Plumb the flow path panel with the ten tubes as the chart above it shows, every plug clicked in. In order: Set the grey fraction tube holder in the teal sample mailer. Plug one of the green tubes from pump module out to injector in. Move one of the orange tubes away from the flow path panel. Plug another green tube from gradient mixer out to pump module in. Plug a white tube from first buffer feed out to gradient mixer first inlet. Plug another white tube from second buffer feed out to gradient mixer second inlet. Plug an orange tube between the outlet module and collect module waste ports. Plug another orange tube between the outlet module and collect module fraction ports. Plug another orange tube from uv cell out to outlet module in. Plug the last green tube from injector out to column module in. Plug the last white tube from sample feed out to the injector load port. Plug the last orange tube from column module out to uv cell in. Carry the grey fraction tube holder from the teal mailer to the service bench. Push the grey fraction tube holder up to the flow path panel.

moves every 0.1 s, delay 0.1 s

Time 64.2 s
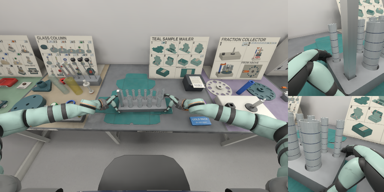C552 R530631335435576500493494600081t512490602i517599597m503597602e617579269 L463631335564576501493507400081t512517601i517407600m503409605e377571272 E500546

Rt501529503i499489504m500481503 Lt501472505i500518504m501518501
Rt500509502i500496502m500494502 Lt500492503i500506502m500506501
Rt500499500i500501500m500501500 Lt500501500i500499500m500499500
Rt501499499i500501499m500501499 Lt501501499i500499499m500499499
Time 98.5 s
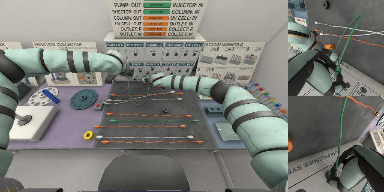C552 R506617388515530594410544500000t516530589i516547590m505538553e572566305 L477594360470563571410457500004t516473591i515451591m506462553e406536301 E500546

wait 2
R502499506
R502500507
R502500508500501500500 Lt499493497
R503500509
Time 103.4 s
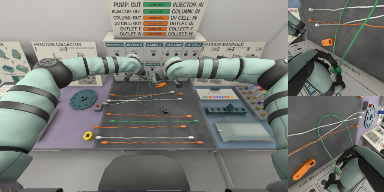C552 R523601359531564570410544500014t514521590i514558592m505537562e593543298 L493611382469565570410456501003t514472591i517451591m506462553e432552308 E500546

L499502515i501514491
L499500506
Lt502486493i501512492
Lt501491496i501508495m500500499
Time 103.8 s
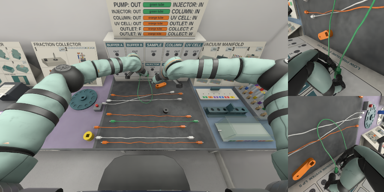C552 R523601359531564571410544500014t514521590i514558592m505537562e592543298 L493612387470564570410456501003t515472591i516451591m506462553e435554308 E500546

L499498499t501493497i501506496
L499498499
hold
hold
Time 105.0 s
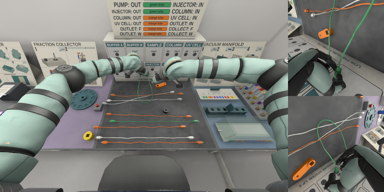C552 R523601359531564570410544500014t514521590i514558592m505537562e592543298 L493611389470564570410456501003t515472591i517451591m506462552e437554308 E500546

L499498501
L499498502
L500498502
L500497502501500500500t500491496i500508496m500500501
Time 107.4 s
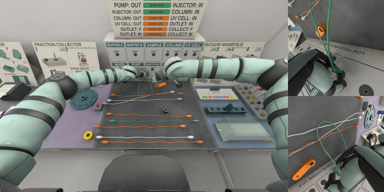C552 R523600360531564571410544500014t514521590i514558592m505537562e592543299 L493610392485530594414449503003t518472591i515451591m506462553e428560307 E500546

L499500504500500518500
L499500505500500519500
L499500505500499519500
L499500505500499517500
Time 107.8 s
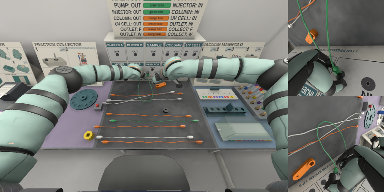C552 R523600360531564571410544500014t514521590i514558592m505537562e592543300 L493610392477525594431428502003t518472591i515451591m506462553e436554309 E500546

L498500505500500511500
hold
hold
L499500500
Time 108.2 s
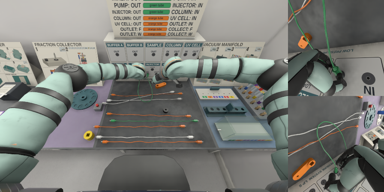C552 R523600360531564571410544500014t514521590i514558592m505537562e592543300 L493610392476523594436423502003t518472591i515451591m506462553e439553309 E500546

hold
hold
L499499501
L500499499t500475482i506523481
hold
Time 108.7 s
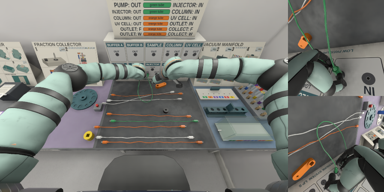C552 R523601359531564571410544500014t514521590i514558592m505537562e592543299 L493610391476523594436423502003t518472591i515451591m506462553e439553309 E500546

hold
hold
L500498499
hold
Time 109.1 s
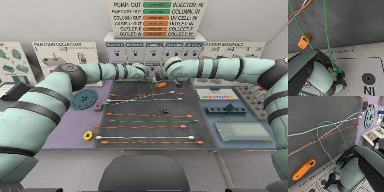C552 R523601359531564571410544500014t514521590i514558592m505537562e592543298 L493610391476523594436423502003t518472591i515451591m506462553e439553308 E500546

hold
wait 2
Lt498484491i503515490
Lt500498499i500502499
Lt500501500i500499500
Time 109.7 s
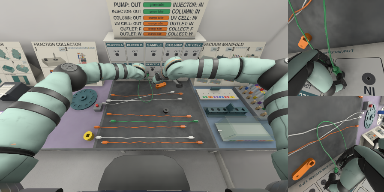C552 R523600359531564571410544500014t514521590i514558592m505537562e593543298 L493610391476523594436423502003t518472591i515451592m506462553e439552308 E500546

Lt500502500i499498500
Lt500503500i500498500
L499499499t500503500i500497500
Lt499504500i500495500m500501503
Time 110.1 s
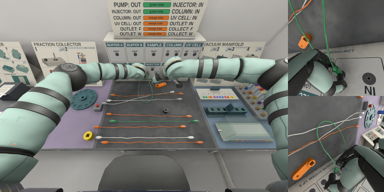C552 R523601359531564570410544500014t514521590i514558592m505537562e592543298 L493610391476523594436423502007t518475591i515449592m506462553e438553308 E500546

Lt498502500m500501506
Lt497501500m500501506
Lm500500505
Lm500500504
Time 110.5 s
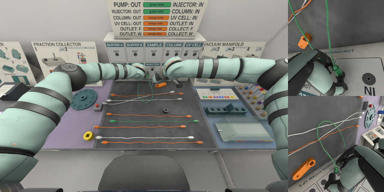C552 R523601359531564571410544500014t514521590i514558592m505537562e592543298 L493610391476523594436423502010t515477591i515444592m506464559e438553308 E500546

hold
L499498500
L498499502500500498500
L497499502500500496500
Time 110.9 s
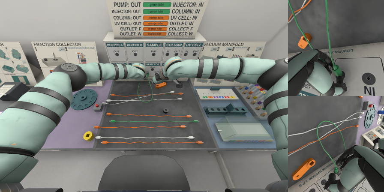C552 R523601359531564570410544500014t514521590i514558592m505537562e592543298 L493610391476523594436424502011t515477591i515444592m505464562e438553308 E500546

L498499498500500494500
L499499494501500491500
L498499491501499488500
L498499489500499486500
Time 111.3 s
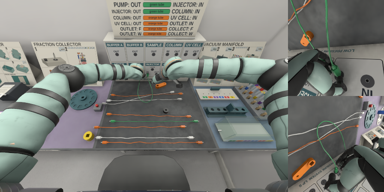C552 R523601359531564570410544500014t514521590i514558592m505537562e592543298 L493611391478525594427431502011t515477591i515444592m505464562e433555308 E500546

L498499489500500485500
L499498490501500486500
L499498492501500488500
L499499493500500490500
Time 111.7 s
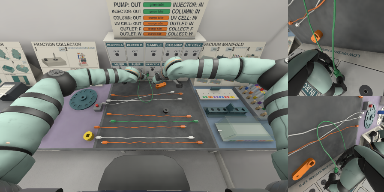C552 R523601359531564571410544500014t514521590i514558592m505537562e593543298 L493611386484530594413450501011t515477591i515444592m505464562e424560306 E500546

L499499495500500493500
L499498497
L499498498501500499500
hold
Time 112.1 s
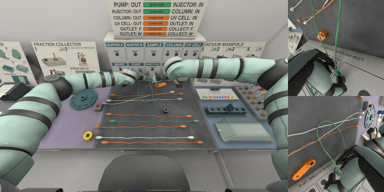C552 R523601359531564570410544500014t514521590i514558592m505537562e593543298 L492611385486531594410456501011t515477591i515444592m505464562e422562305 E500546

hold
L502500499t500497500i500502500
L503501499t500495500i500505500
Li500505500
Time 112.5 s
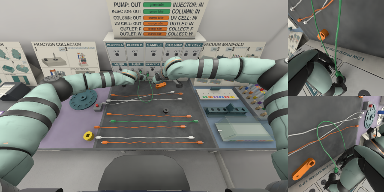C552 R523601359531564570410544500014t514521590i514558592m505537562e593543298 L493611385486530594410456501009t515476591i515445592m505464562e422563305 E500546

Li500505500
hold
Lt500499500
L499498501t500498500
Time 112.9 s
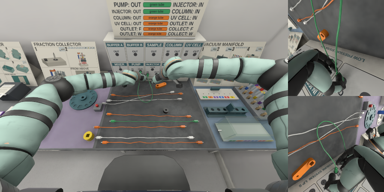C552 R523601359531564571410544500014t514521590i514558592m505537562e593543298 L493611385486530594410456501002t515472591i515451592m506464562e422563305 E500546

L499498503t500501499i500502499
L500497502t500496497i501506497m500500498
L500497501t499500500i500499500m500500501
L499497501t499500501
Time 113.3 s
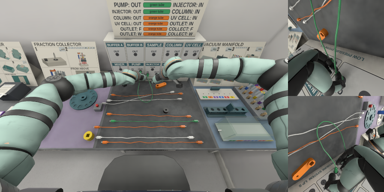C552 R523600359531564571410544500014t514521590i514558592m505537562e593543299 L493611386486530594410456500000t515471589i516453591m506464561e423563305 E500546

L499497502
Lt499500502
L500498504
L499499505i499498502
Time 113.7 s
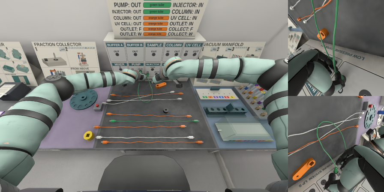C552 R523600360531564571410544500014t514521590i514558592m505537562e593543299 L493611387486530594410456501000t515469589i515451591m506464563e423562306 E500546

L499499506t498502503
hold
hold
Lt498504504
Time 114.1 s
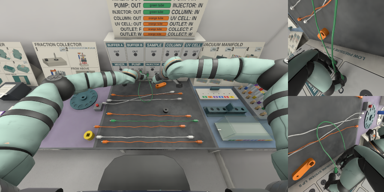C552 R523600360531564571410544500014t514521590i514558592m505537562e592543300 L493611388486530594410456501000t515468589i515450591m506464563e423562307 E500546

hold
hold
L497499506t497505505
hold
L497499506t497506505i500500502
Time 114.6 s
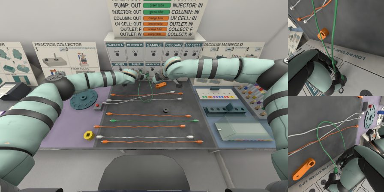C552 R523600360531564571410544500014t514521590i514558592m505537562e592543300 L493611388486530594410456501000t515468589i515451591m506464563e423562307 E500546

hold
L497499506
L497499507t497506504
L497499507i499498502
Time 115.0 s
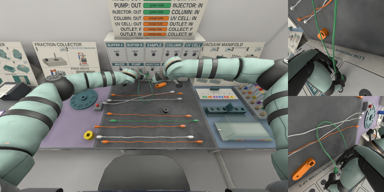C552 R523600360531564571410544500014t514521590i514558592m505537562e592543300 L493610387486530594410457501000t515470590i516452592m506464563e423562307 E500546

hold
Lt497506504i499497502
hold
Li499496502
hold
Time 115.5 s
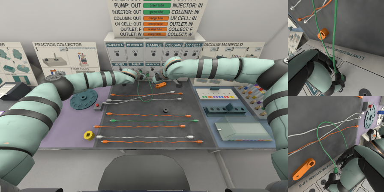C552 R523600360531564571410544500014t514521590i514558592m505537562e592543300 L492610388486530594410456501000t514470590i515452591m506464563e423562307 E500546

hold
Li499496502
hold
Li499495502
L498499508
L498500508t498507504
L498501508i499496503
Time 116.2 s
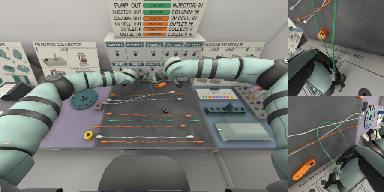C552 R523600360531564571410544500014t514521590i514558592m505537562e592543300 L492610388486530594410457501000t514470590i515451591m506464563e423562307 E500546

L499501509t500501501i500500501m500500499
Lt501495498i501504498m500500497
L499499509t501491496i501508496
L499499509t501488495i502510495m500500497
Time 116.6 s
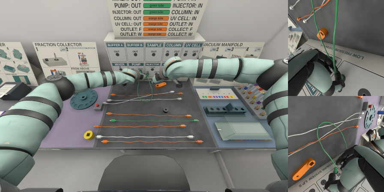C552 R523600360531564571410544500014t514521590i514558592m505537562e592543300 L493611388486530594410457501000t516470588i516452589m506463560e424562307 E500546

L498499509t501486494i502512494m500500497
Lt501484493i502514493
L498500508t501484492i501514493m500500497
Lt501485493i501513493
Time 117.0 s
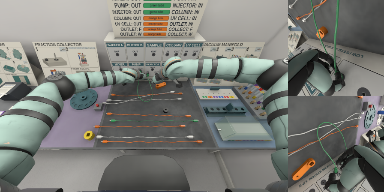C552 R523601360531564571410544500014t514521590i514558592m505537562e592543300 L492611389486530594410457501000t516469589i516451590m506463557e424562307 E500546

Lt501487494i501513494m500500497
Lt501488494i502512494
Lt501489495i502511495m500500498
Lt500492497i501508497
R500500500500501500500 L498499504t500497499i500503499m500500501
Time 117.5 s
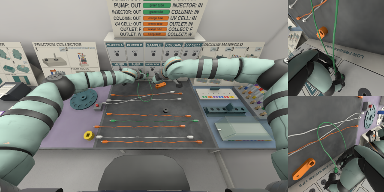C552 R523600360531564571410544501014t514521590i514558592m505537562e592543300 L492611389486530594410456501000t516469589i516452590m506463554e424562307 E500546

R502500500500503500500 L499499502t500501500i500499500
R504500500501504501500 L500499500
R504500499501506501500 L501499498t500503500i500498500
R506500497501508501500 L501498494t500503501i500497501
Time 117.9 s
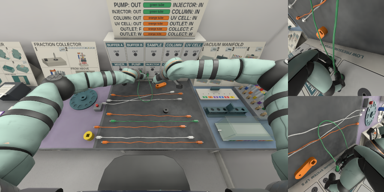C552 R525601359536563568410542508014t514521590i514558592m505537562e593543298 L493611387486530594410456501002t516471588i516450590m506463555e424562305 E500546

R508500496502510501500 L501495488t499507502i499494501m500500501
R509501496502512502500 L501488479499500500500t499507501i499494501m500500504
R510501496502512502500 L502483473498499500500t499505501i499495501m500500505
R510501496502512502500 L499482472497495498500t499503501i499497501m500500505
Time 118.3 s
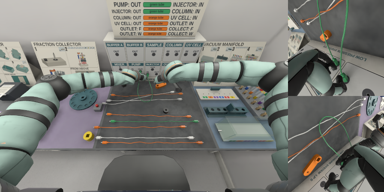C552 R530602358546563563412539525014t514521590i514558592m505537562e594545297 L493606378484532593410457500012t515478590i515444591m506464559e419560305 E500546

R510501497502512502500 L495484474495490496500
R509501497502512502500 L491488479493487496500
R509501497502512501500 L489492484491486497500m500500501e498491501
R509501498502511501500 L488494487490485497500
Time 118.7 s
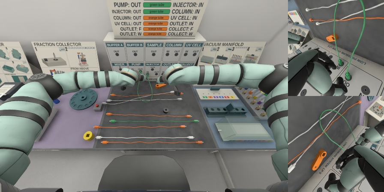C552 R534603357554562557416536540014t514521590i514558592m505537562e595546297 L489602371471542586409461489013t514479591i514443591m506464562e415558304 E500546

R509501498502510502500 L488494489489485497500
R509501498502510502500 L489494490489486498500
R509501498502510501500 L489495490489486499500
R508502498502510501500 L488495490489485499500
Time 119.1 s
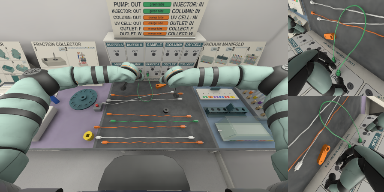C552 R538604356561562549423532555014t514521590i514558592m505537562e595547297 L483601365454558567412460474013t514479591i514443591m506464562e416554304 E500546

R508503498502511502500 L488495491490485499500
R509503498502511502500 L487496491490485500500
R510503499502511501500 L486498491491485501500
R511504499502512501500 L486499491493484501500
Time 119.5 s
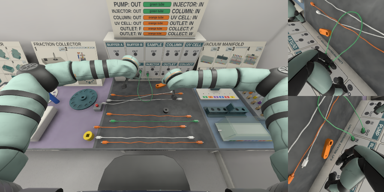C552 R542606356566563541432529567014t514521590i514558592m505537562e595549297 L477600362442565549419456462013t514479591i514443591m506464562e417550305 E500546

R511504499502512502500 L486500491494483501500
R511505500502512502500 L485502492497483502500
R512506500502512502500 L484504493500483502500
R512506500502512502500 L484507493502483502500
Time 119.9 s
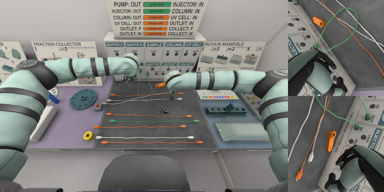C552 R548610355571564528446524581014t514521590i514558592m505537562e595552297 L469602358429566527434452442013t514479591i514443591m506464562e418548305 E500546

R512506501502512502500e496503502 L484508494504483501500
R511508501502512502500 L484509495506484501500
R511507501502512501500 L484511496508484501500
R512508501502511501500 L484512497509485500500
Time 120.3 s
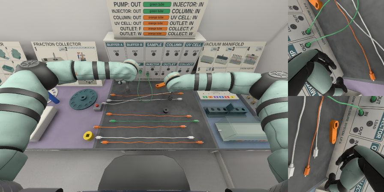C552 R553613356574565518460521589014t514521590i514558592m505537562e594554297 L463607356424563516449457425013t514479591i514443591m506464562e418549305 E500546

R512508501502511502500 L484512497509485499500
R511508502502511502500 L484513498509485499500
R511508502502510502500 L484514499510485499500
R512508502502510502500 L484514500510485498500
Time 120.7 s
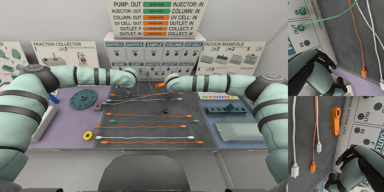C552 R559618357574567506476517596014t514521590i514558592m505537562e593557297 L455614355422563506470472409013t514479591i514443591m506464562e417553305 E500546

R512508502502511502500 L483514500510486497500
R511508502502511501500 L482514500508486496500
R510508501501510501500 L482513500507485496500
R509506501501508501500 L483512500506486496500
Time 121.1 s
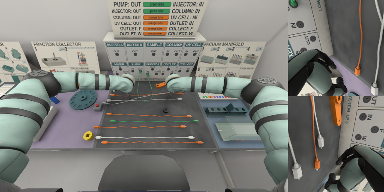C552 R564623358572569496492515599014t514521590i514558592m505537562e592560297 L448621356426567497490484402013t514479591i514443591m506464562e415557304 E500546

R508504501502507501500 L486510500504488496500
R506503500501505501500 L490506500502491497500
R504501499500503501500 L494503499500495498500
R501500499 L497500499500498499500
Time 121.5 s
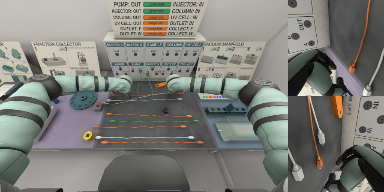C552 R566624358571570492498514599014t514521590i514558592m505537562e592561297 L444624356430570490501487401013t514479591i514443591m506464562e414560303 E500546

R500499499 L499499499
hold
hold
R499502498501501500500 L500501499500502500500
R498507498501502499500 L500504498500505501500
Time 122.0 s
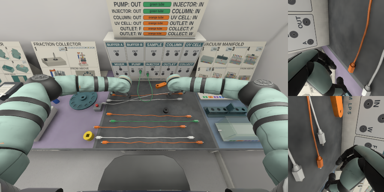C552 R566625358571570492499513599014t514521590i514558592m505537562e592562297 L444625356430570491500487401013t514479591i514443591m506464562e414560303 E500546

R497512498501503499500 L500509497500508501500
R497515498501503500500 L500513497500510500500
R497514498500502500500 L500514497500508500500
R499510498 L500513498500505500500e501505499
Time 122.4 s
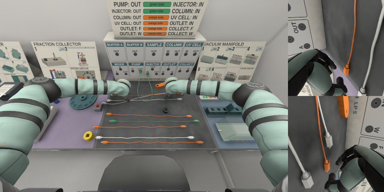C552 R565631358571570489502513599014t514521590i514558592m505537562e588566298 L444629355428570499489487402013t514479591i514443591m506464562e412563302 E500546

R500507499 L500511499
R500505499 L500507499
hold
L500500499
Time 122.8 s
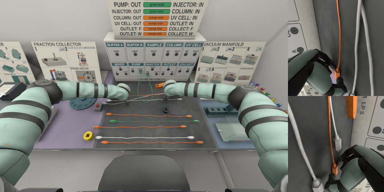C552 R565634358571570489503513599013t514521590i514558591m505537562e587568298 L444634356428570501486487402013t514479591i514443591m506464562e413564302 E500546

L500499499i500499500
hold
Rt500502500i500497500 Lt500497500i500502500
Rt501504500i501495500 Lt500495500i500504501
hold
